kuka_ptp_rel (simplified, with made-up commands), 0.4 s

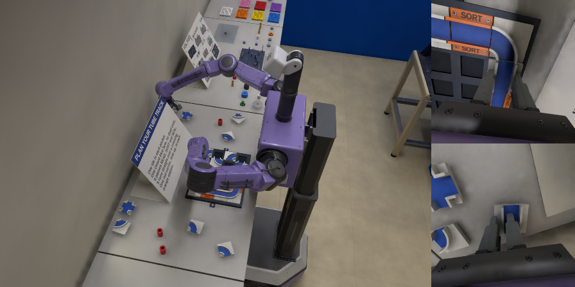R joints 101 27 53 61 -41 -81 61, 634 -244 29, 0 1 -100, 21 98 1, 16. L joints 117 35 52 125 -63 -71 10, 379 109 41, 0 0 -100, 100 0 0, 33. Torso joints 698. Base. Camera 128 1169 1425, 11 -68 -73, -98 -20 3

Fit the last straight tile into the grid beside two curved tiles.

R: PTP_REL {A1 -0.14, A2 -0.04, A3 -0.01, A4 -0.19, A5 0.02, A6 0.03, A7 -0.14}
L: PTP_REL {A1 -1.07, A2 0.05, A3 0.26, A4 -0.40, A5 -0.79, A6 -0.14, A7 0.17}
L: GRIP(0.4)
